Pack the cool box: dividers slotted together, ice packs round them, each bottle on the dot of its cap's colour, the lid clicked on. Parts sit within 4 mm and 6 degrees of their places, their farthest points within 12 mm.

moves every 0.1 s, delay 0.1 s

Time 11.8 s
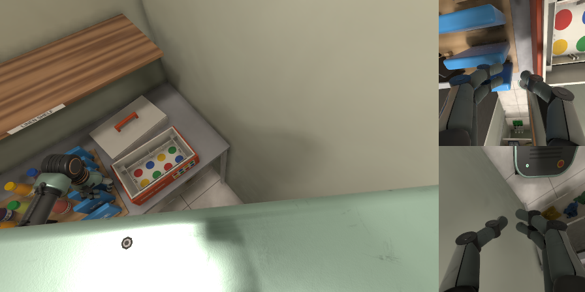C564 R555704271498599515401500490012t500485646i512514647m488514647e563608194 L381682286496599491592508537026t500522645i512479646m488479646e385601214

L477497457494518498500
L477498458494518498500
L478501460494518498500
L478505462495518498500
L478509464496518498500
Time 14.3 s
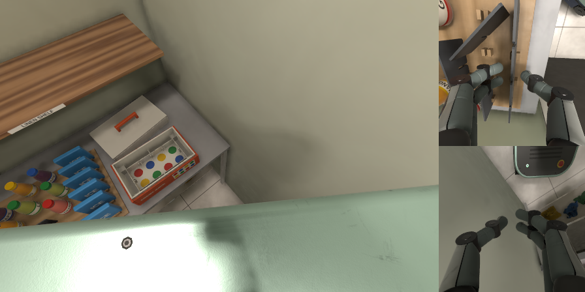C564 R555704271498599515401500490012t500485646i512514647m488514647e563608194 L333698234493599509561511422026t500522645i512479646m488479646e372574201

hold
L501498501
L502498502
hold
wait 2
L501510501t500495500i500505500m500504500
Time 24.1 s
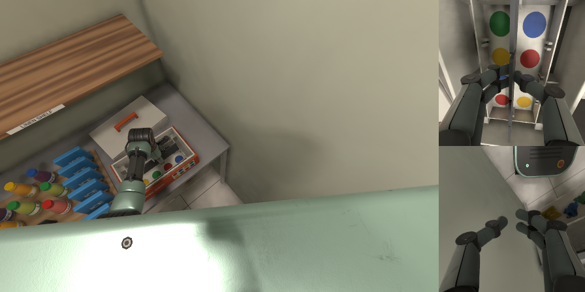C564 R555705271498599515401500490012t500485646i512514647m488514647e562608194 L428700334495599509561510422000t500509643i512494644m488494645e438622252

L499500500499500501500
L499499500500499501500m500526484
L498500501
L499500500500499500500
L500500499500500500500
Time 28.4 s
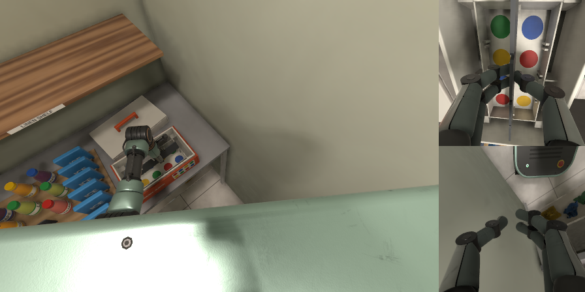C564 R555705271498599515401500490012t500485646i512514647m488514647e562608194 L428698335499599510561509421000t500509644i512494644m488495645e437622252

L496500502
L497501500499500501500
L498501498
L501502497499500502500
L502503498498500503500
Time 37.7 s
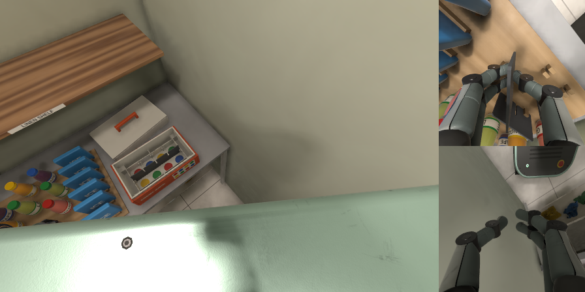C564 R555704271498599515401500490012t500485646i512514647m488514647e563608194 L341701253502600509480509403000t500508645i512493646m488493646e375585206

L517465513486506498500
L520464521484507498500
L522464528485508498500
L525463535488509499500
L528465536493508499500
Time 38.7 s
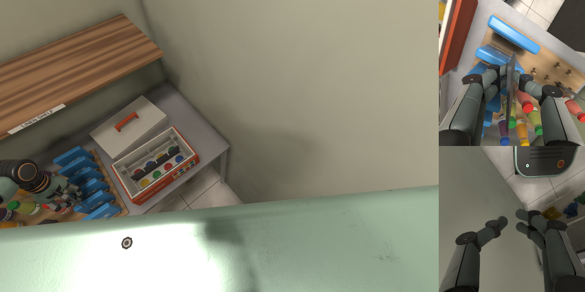C564 R555704271498599515401500490012t500485646i512514647m488514647e563608194 L370673284502599489455491411000t500507644i512493646m488493646e373586216

L545502537509508499500
L546505536508508499500
L547507534507508499500
L547509533506508499500
L547510532505507499500
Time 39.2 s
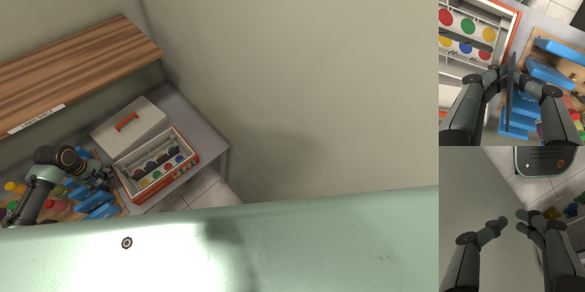C564 R555704271498599515401500490012t500485646i512514647m488514647e563608194 L393676303504600502443504418000t500507644i512493646m488493646e393609222

L548510532504507499500
L548510531504508500500
L547510530503508500500
L548511530503508499500
L549511530502508499500
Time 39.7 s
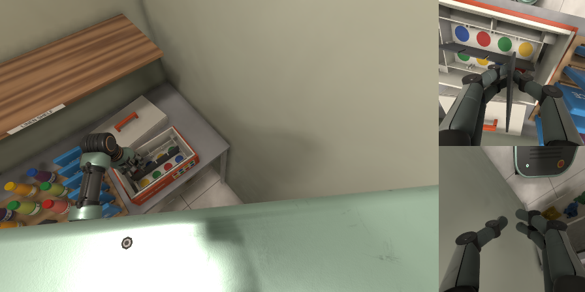C564 R555704271498599515401500490012t500485646i512514647m488514647e563608194 L417682319506600507432509427000t500507644i512493646m488493646e421622236

L548512529502508500500
L546512528501507500500
L540513524501506500500
L532511520501505499500
L522509513501504499500
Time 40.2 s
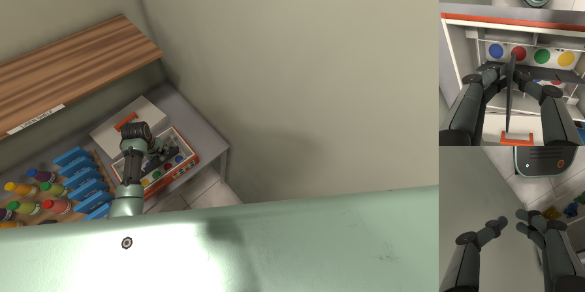C564 R555705271498599515401500490012t500485646i512514647m488514647e562608194 L438689332508599508424511436000t500507644i512493646m488493646e441623249

L510504506
hold
hold
hold
hold
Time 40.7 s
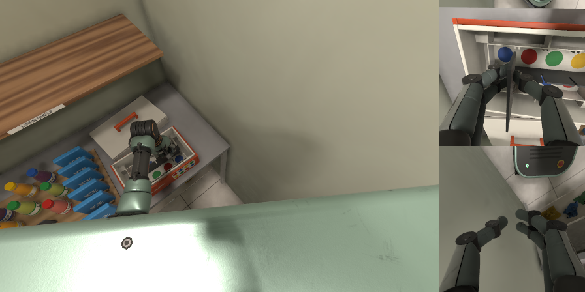C564 R555705271498599515401500490012t500485646i512514647m488514647e562608194 L441690334508599508423512437000t500507644i512493646m488493646e443622251

L500501499499500500500
L500504499499500499500
L500509499
L500514499
L500517499
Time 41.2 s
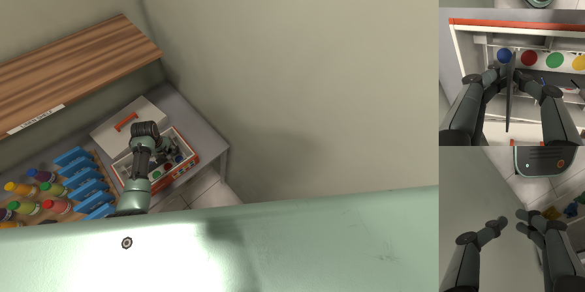C564 R555705271498599515401500490012t500485646i512514647m488514647e562608194 L441694334509599507423512437000t500507644i512493646m488493646e442622251

L500515499t500471481i500525485
L500509499
hold
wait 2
L500500499
L500502499499500501500
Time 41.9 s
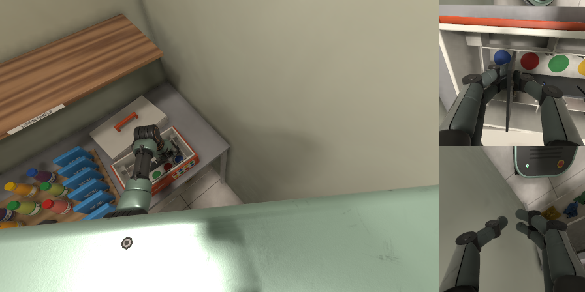C564 R555705271498599515401500490012t500485646i512514647m488514647e562608194 L441698334509599507423512437000t500508645i512493646m488493646e442622252

L501504500
L501505500
L501505500
L500504500
L500503499
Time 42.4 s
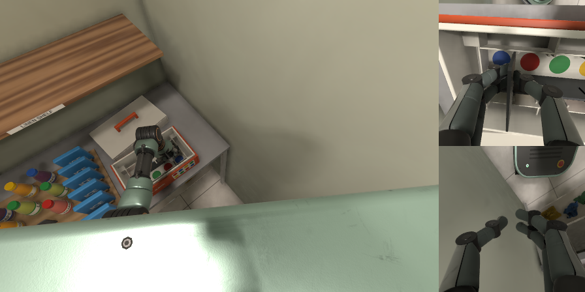C564 R555705271498599515401500490012t500485646i512514647m488514647e562608194 L441701334508599506423510437000t500508645i512493646m488493646e442621254

hold
L499500498
L499500498
L498500498
hold
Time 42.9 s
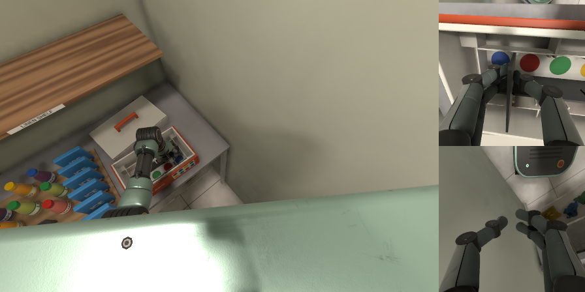C564 R555705271498599515401500490012t500485646i512514647m488514647e562608194 L441702334508599507423511437000t500508645i512493646m488493646e441622254

hold
L501499499
L502500500
L503500501
L503500501
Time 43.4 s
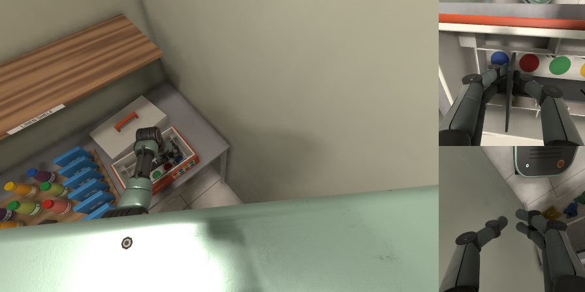C564 R555705271498599515401500490012t500485646i512514647m488514647e562608194 L441702334508599506423510437000t500508645i512493646m488493646e442621254

L503500501
hold
L501500500
L500501499
L499502499501500500500
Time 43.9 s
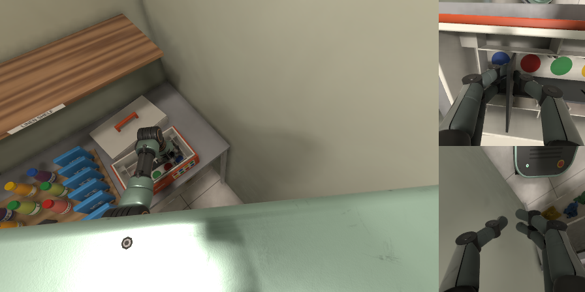C564 R555704271498599515401500490012t500485646i512514647m488514647e563608194 L442702334508599506423510437000t500508645i512493646m488493646e442621255

L499504499
L500505499
L500505499
L500504499
L500505499
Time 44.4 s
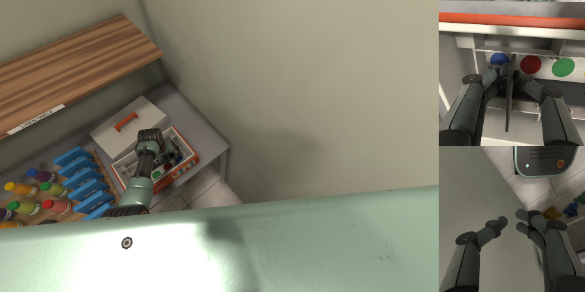C564 R555705271498599515401500490012t500485646i512514647m488514647e562608194 L441705334508599507423511437000t500508645i512493646m488493646e442621255

L500505499
L500505499
L500505499
L500505499
L500505499
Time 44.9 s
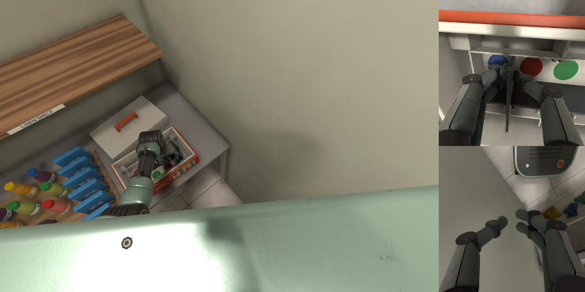C564 R555705271498599515401500490012t500485646i512514647m488514647e562608194 L441708334508599507423511437000t500508645i512493646m488493646e441621256

L500504499
hold
hold
Lt500475485i500522488m500523488
Lt500489495i500510496m500510496
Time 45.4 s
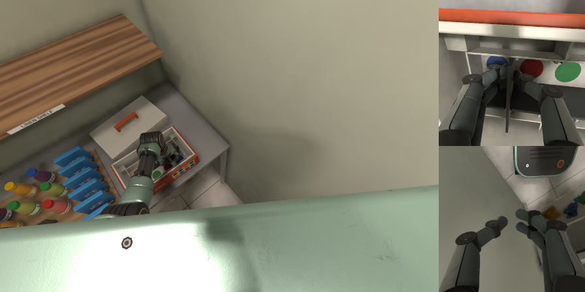C564 R555705271498599515401500490012t500485646i512514647m488514647e562608194 L441709334508599507423511437000t500508645i512493646m488493647e441621256

Lt500501500i500499500m500499500
L500498499t500502500i500498500m500498500
L500492499t500503500i500497500m500497500
L500483500t500503500i500497500m500497500
L500473500t500508500i500492500m500491500
L499467499500499501500t500507500m500492500
L494463498501496500500m500494500
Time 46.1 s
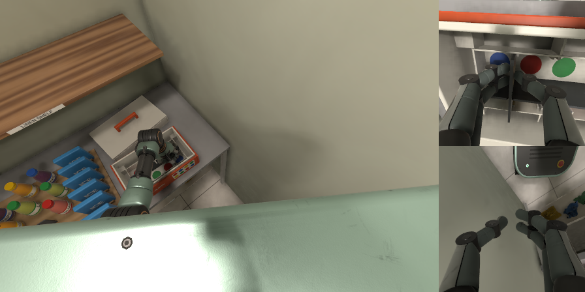C564 R555705271498599515401500490012t500485646i512514647m488514647e562608194 L441701334508599507423511437011t500515645i512487646m488486647e442622253

L489463497501491500500
L487466496501486501500
L489472497500482502500
L491479497500482502500
L492483498500483502500
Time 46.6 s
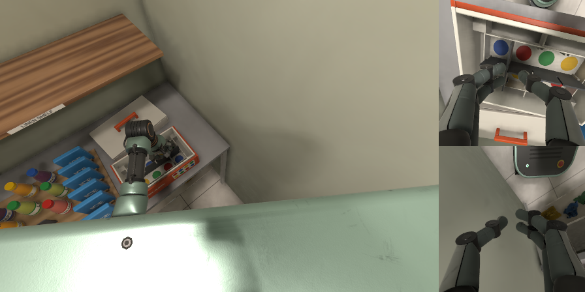C564 R555704271498599515401500490012t500485646i512514647m488514647e563608194 L436685333504599510438510422019t500518645i512483646m488482647e441623248

L493487498500485502500
L494490498500489502500
L497495498500494501500
hold
hold
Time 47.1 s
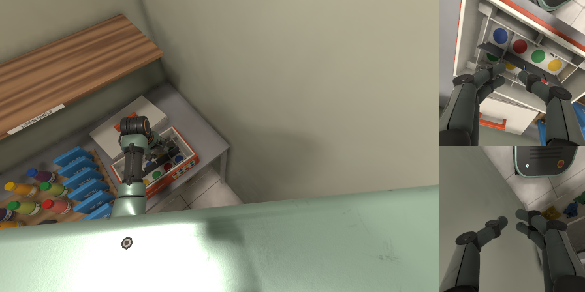C564 R555705271498599515401500490012t500485646i512514647m488514647e562608194 L433680332500599510454509412019t500518645i512483646m488482647e441623247

L500499500
B500501501
B500505507
B499514519
B498525533
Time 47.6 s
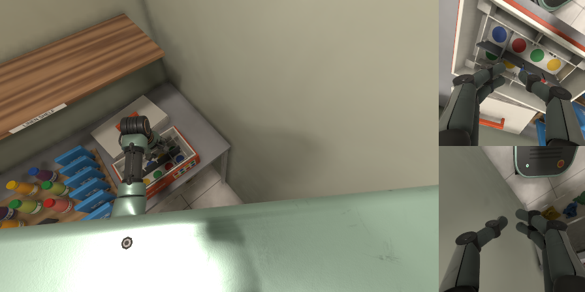C564 R554705271498599515401499490012t500485646i512514647m488514647e561608193 L432680332499599510454509412019t500518645i512483646m488482647e439623247

B497536547
B496546559
B494553568
B493557574
B493559578
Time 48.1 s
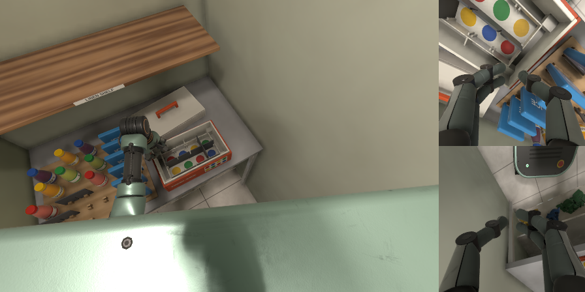C564 R554704271498599514401500490012t500485646i512514647m488514647e562607193 L433680332500599510454509412019t500518645i512483646m488482647e441623246

B493558578
B493556576
B494553571
B495550567
B496543557
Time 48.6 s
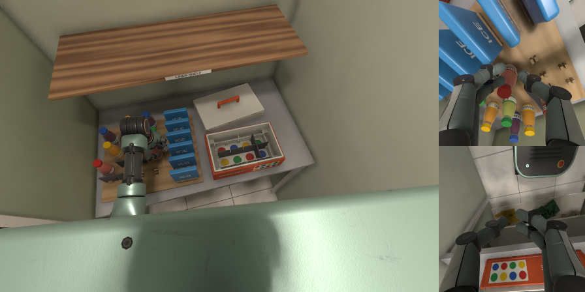C564 R555704271498599515401500490012t500485646i512514647m488514647e563608194 L433680332500599510454509412019t500518645i512483646m488482647e441623247

B497533544
B498523531
B499511516
hold
hold
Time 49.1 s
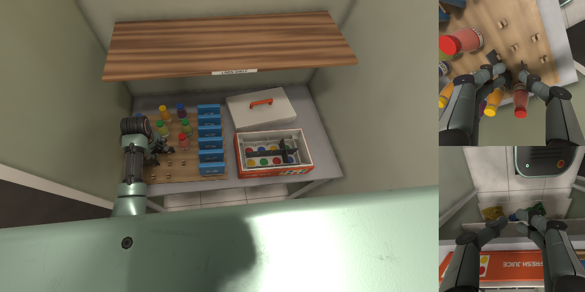C564 R556704271499599515401500490012t500485646i512514647m488514647e564608194 L434680333500599511454510412019t500518645i512483646m488482647e443623248

hold
hold
hold
hold
hold
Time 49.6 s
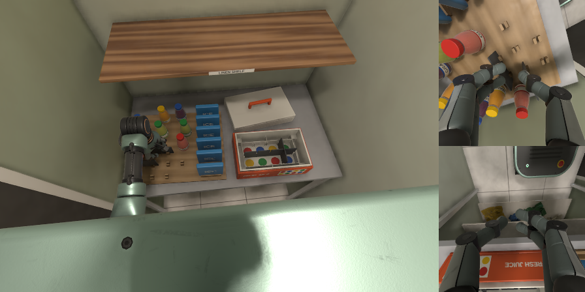C564 R555704271498599515401500490012t500485646i512514647m488514647e563608194 L434680333500599510454509412019t500518645i512483646m488482647e441623247

hold
hold
hold
L496504499500496500500
L490509498500492499500
